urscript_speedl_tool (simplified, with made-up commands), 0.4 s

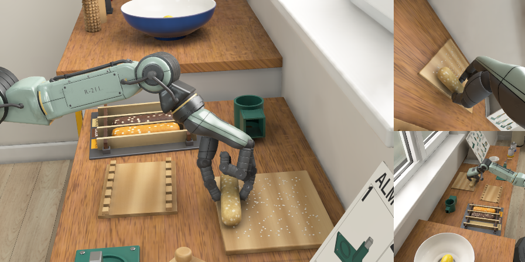R 38 595 961, 0 93 -37, 100 0 -1, 16, tips 20 32 148, 20 83 150, 9 53 77, -14 50 69. Camera 1433, -2 44 90, 100 4 0

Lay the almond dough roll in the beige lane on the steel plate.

speedl(in_tool([-0.023, 0.000, -0.057, 0.00, 0.00, 0.00]), a=5)
rq_move(252)
set_thumb([0.000, 0.000, 0.000])
set_index([0.000, -0.003, 0.001])
set_middle([0.000, 0.003, -0.002])
set_ring([0.000, 0.002, -0.004])
